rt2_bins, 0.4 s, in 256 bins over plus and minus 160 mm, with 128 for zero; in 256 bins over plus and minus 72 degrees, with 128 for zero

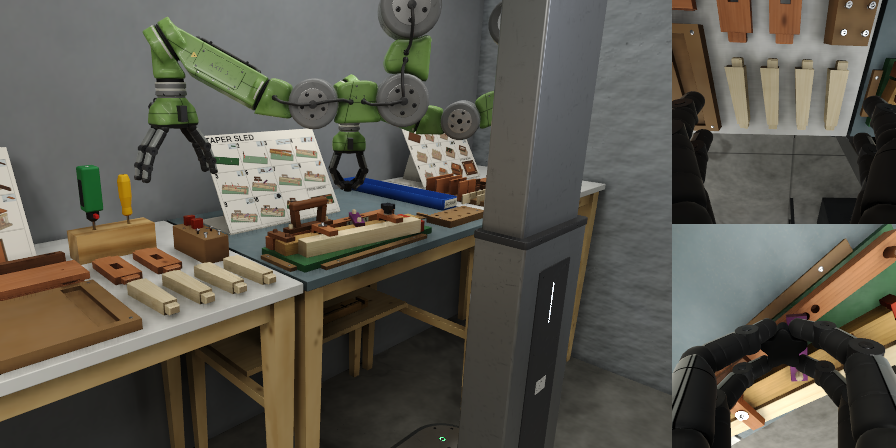R 439 -2 143, 1 -1 -100, -63 -77 0, 9, tips 19 -13 144, 18 12 144, -18 17 146, -18 -18 146. L 408 529 244, 0 0 -100, 0 -100 0, 126, tips 18 74 147, 18 -74 147, -18 -74 147, -18 74 147. Base. Camera -595 1023 436, 70 -66 -27, -69 -73 1

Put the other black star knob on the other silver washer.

0 92 191 148 128 128 172 255 128 128 128 128 128 128 128 128 128 128 128 128 128 128 128 128 128 128 0 128 128 128 128 128 128 128 128 128 128 128 128 128 128 128
